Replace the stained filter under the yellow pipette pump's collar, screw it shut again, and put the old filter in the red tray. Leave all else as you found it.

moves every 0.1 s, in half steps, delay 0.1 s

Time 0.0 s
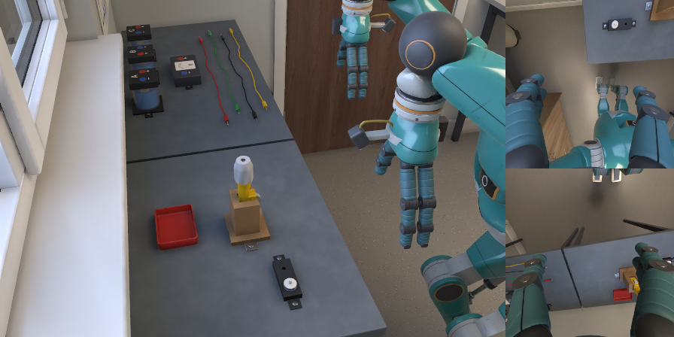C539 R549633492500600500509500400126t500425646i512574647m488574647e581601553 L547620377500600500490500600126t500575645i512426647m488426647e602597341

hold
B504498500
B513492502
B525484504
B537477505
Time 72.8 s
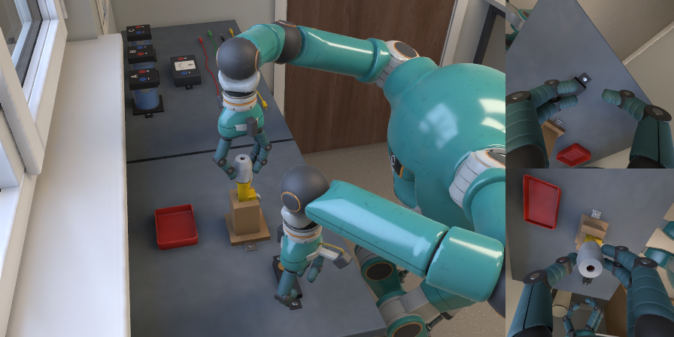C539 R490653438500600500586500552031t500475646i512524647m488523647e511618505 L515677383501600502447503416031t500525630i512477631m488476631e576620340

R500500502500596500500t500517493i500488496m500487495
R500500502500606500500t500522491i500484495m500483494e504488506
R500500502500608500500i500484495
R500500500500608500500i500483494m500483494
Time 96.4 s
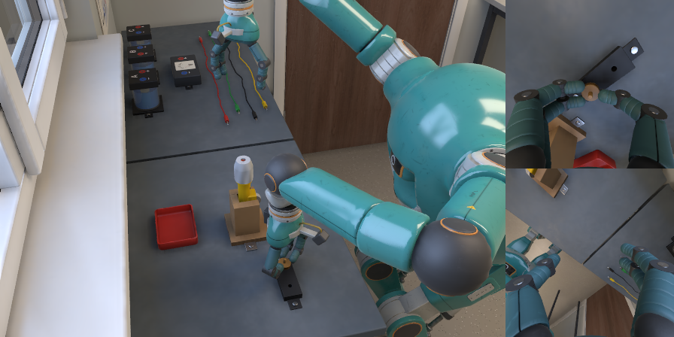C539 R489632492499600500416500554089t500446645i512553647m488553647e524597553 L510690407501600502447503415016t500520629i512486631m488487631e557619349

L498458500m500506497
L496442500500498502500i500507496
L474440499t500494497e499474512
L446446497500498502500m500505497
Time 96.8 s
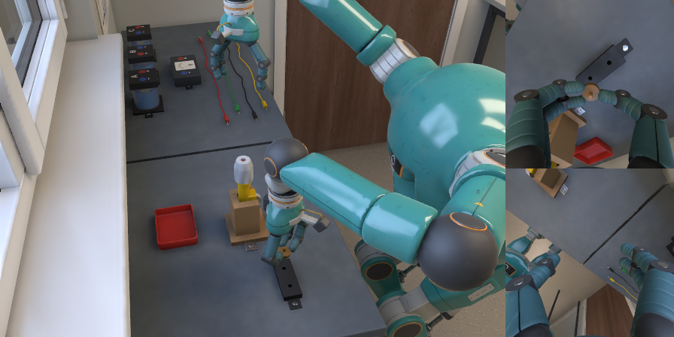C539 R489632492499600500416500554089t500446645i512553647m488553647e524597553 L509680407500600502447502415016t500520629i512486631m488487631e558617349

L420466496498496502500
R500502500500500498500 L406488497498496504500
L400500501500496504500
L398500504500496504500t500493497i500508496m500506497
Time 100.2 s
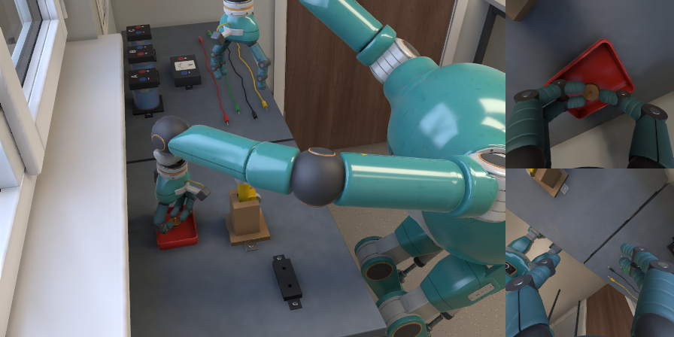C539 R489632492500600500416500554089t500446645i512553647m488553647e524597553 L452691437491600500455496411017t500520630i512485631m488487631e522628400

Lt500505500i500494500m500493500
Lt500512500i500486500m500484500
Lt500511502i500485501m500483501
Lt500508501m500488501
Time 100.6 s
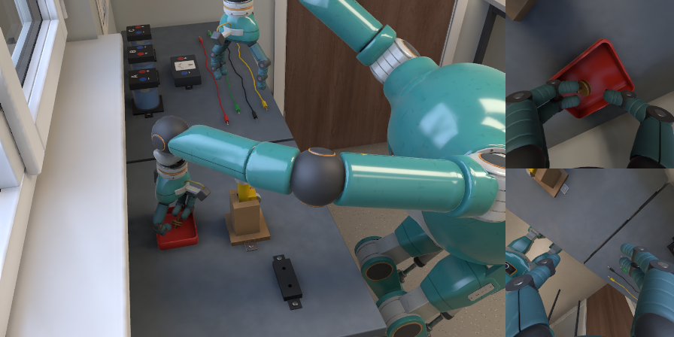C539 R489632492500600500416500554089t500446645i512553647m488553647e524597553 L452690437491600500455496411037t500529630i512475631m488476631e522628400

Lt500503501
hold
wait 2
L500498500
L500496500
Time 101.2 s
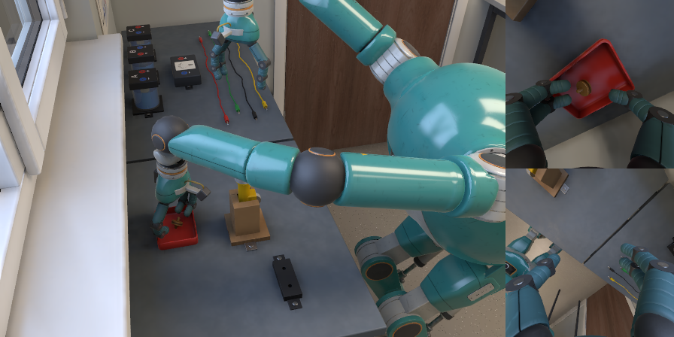C539 R489632492500600500416500554089t500446645i512553647m488553647e524597553 L452690437491600500455496411050t500534631i512467632m488467632e522628400

L500486500
L500474500
L500456500
L500442500
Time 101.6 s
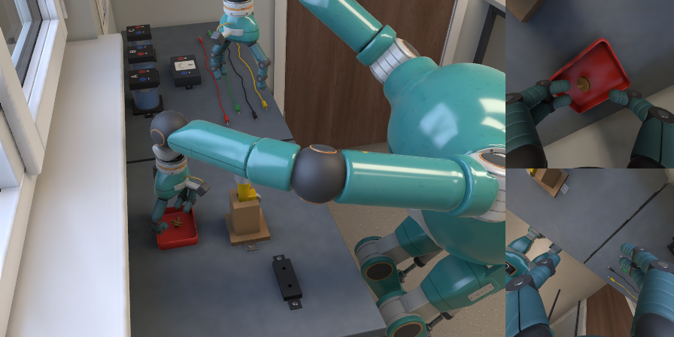C539 R489632492500600500416500554089t500446645i512553647m488553647e524597553 L452687437491600500455496411050t500534631i512467632m488467632e522627400

L500430500
L500426500
L500432500
L500444502
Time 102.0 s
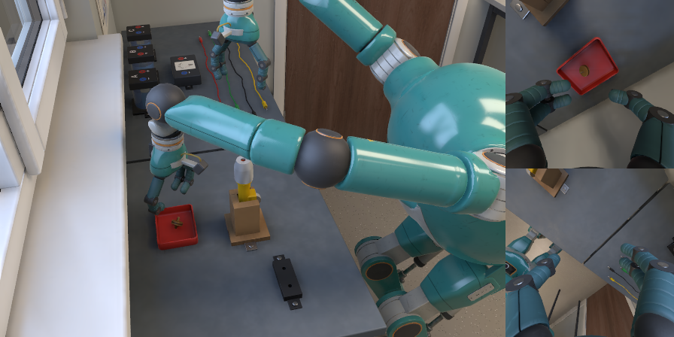C539 R489632492500600500416500554089t500446645i512553647m488553647e524597553 L452671437491600500455496411050t500534631i512467632m488467632e523621402

L498456500
L498468500
L500484500
hold
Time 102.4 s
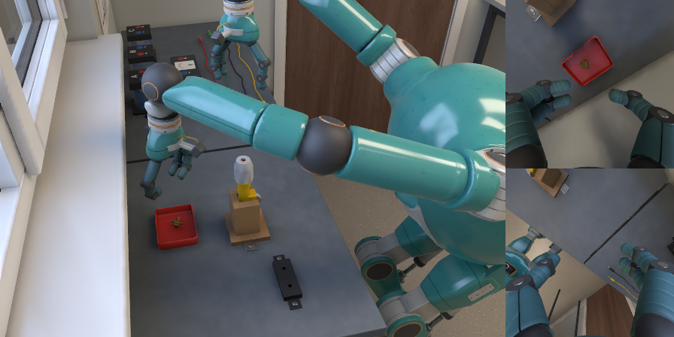C539 R489632492500600500416500554089t500446645i512553647m488553647e524597553 L452663437492600501455497411050t500534631i512467632m488467632e524618406

hold
hold
L500500500
hold
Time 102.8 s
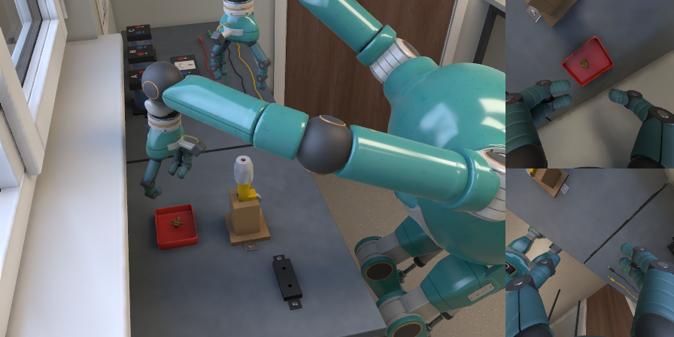C539 R489632492500600500416500554089t500446645i512553647m488553647e524597553 L452663437492600500455497411050t500534631i512467632m488467632e524618406

hold
hold
hold
hold
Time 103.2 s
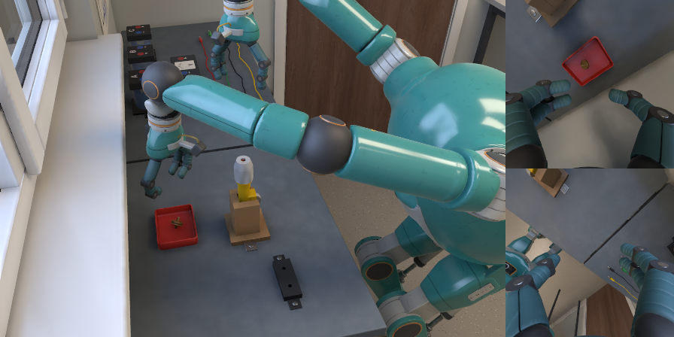C539 R489632492500600500416500554089t500446645i512553647m488553647e524597553 L452663437492600500455497411050t500534631i512467632m488467632e524618406

done
